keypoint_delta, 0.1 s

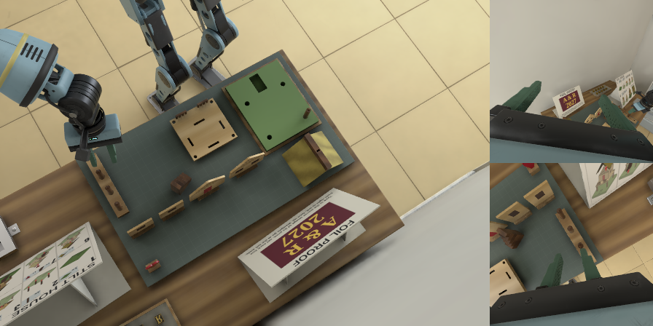R -230 1194 360, 8 95 -31, -97 1 -22, 34. L 277 788 646, -8 14 -99, -98 19 11, 110. Base. Camera 1310, 7 96 29, 100 -8 0

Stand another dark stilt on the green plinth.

R484506494503499500493499501 L500500500 B500500500
